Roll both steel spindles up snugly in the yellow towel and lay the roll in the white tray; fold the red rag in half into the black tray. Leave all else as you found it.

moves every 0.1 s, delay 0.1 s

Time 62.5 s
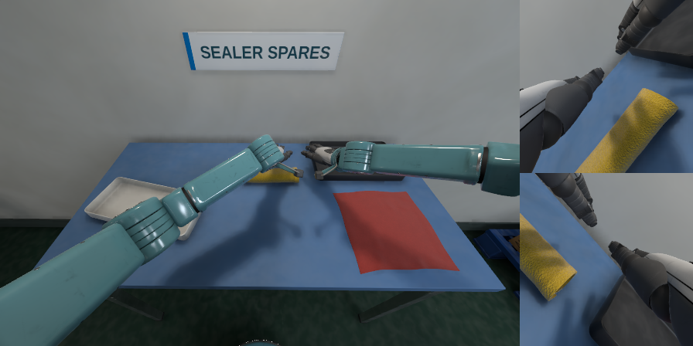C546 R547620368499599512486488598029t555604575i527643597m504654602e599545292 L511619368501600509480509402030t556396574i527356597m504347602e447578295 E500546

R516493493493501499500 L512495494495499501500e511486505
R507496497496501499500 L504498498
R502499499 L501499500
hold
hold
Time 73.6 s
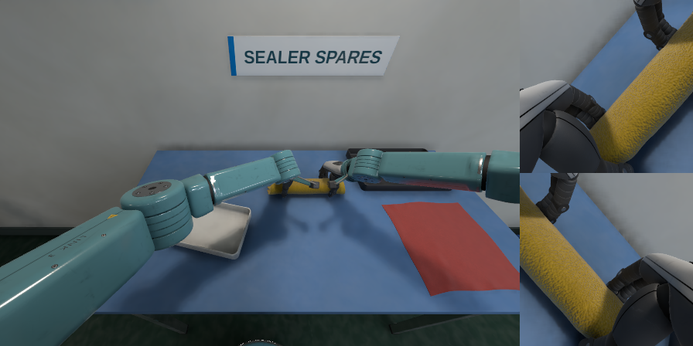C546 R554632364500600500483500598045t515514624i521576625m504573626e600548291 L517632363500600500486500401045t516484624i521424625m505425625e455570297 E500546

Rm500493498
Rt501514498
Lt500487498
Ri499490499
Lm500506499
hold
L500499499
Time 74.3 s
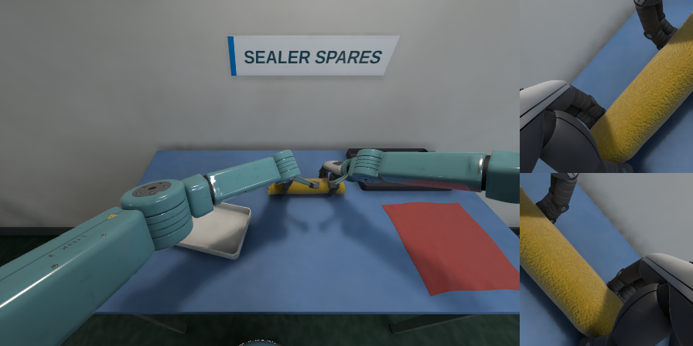C546 R554632364500600500483500598044t516515624i521575626m504573625e600549291 L517632363500600500486500401045t516484624i521423625m505425625e455570297 E500546

Ri500490498 L500498499
hold
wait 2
R500497500 L500496499
R500493500 L500493499
R500487500 L500488500
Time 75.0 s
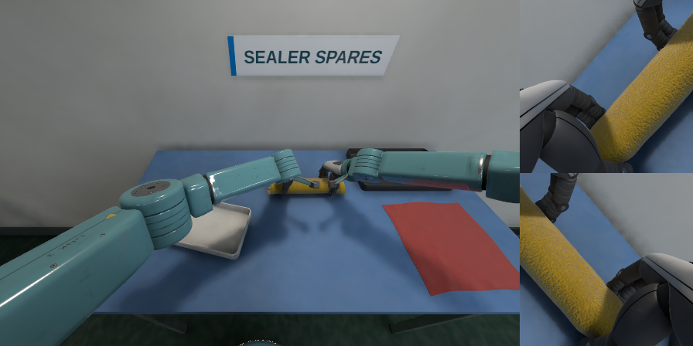C546 R554632364500600500483500599044t516514624i521575625m504572625e600548291 L517631363500600500486500401045t516484624i521423625m505425625e454570297 E500546

R500482500 L500483500
R500477500 L500477500e494486508
R499473499 L499473500e492481510
R495474498 L495474498e487484509
R490478496 L490478496500501500500m500507499e482490507
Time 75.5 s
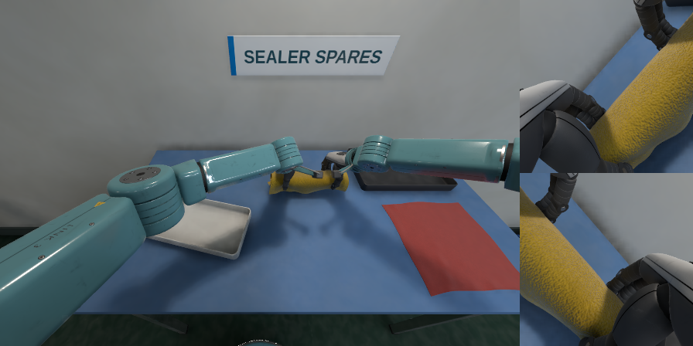C546 R554620363500600500483500599044t516514624i521575625m504572625e603542289 L517620362500600500486500401045t516484624i521423625m505425625e450563301 E500546

R482483493500501500500 L482484495500502500500e474495505
R475488490500502500500 L475488493500502500500e467498504
R468493486501502500500 L468493490500502500500t500486498e460500502
R463496484501503500500 L463497488500503500500
R460498483501503500500 L461499487501503500500
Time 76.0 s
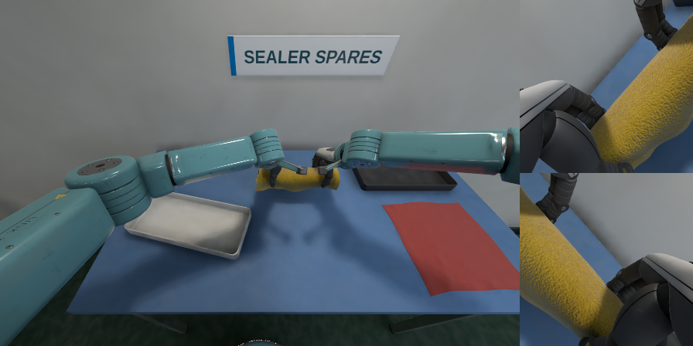C546 R542615358500600501486499599044t516514624i521575625m504572625e600540291 L505615359500600501483501401045t516484624i521424625m505426626e436562303 E500546

R459499484501503500500e478502514 L460499487501503500500
R460499483501503500500e476501514 L461498487500503500500i500509498
R460498483501503499500e473502514 L461498487500503500500
R460499483500503500500e471504513 L461498487500503500500
R459499483500503500500e469504513 L460499487500504500500
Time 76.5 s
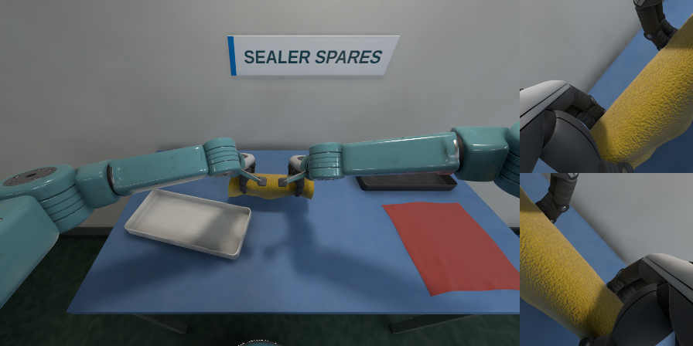C546 R521615350501600503491497600044t516514624i521574625m504572625e589542298 L484615352500600503478503403044t516484624i521424625m505426626e413563299 E500546

R460499483501503500500e467505512 L461499487501504500500
R460499483501503500500e466506510 L461499487501503500500
R460498484501503500500e463505509 L461498487500503500500
R460498484501503500500e461504507 L461498487500503500500
R460499483e460505505 L460499487501503500500
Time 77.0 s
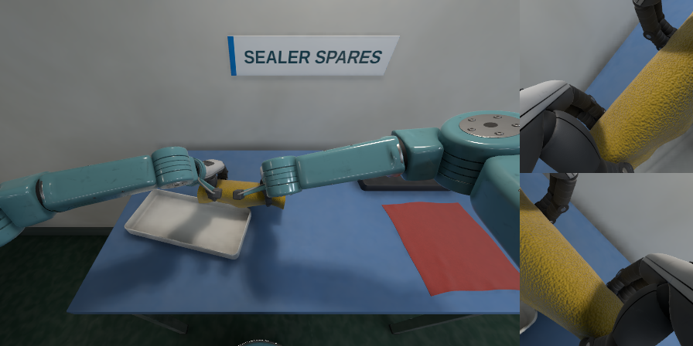C546 R499615341500600504497496600044t515514624i521574625m504572625e571544304 L463615346500600504472504404044t516484624i521424625m505426626e392561289 E500546

R460499483501503500500e459505503 L460499487501503500500
R460499483501503499500e458506501 L461499487500504500500
R460498484501503500500 L461498488500504500500
R460498483501503500500e462515495 L461498487501503500500
R462499483501503500500e464523491 L462499487501503500500
